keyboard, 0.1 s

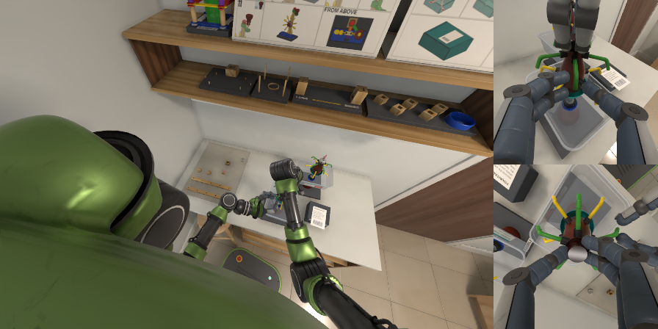R 193 725 337, 0 100 0, -91 0 -43, 15, tips 0 -16 144, 12 16 146, -12 16 146. L 133 753 295, 79 38 48, 52 -1 -85, 16, tips 0 17 145, 12 -16 147, -12 -16 146. Base. Camera 1019, 0 83 55, 100 0 0

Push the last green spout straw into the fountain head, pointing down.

R> x14 thumb 0 -10 5 index 0 8 4 middle 0 9 3 L> a11 k1 q3 j1 z17 thumb 0 6 0 index 0 -6 0 middle 0 -6 0
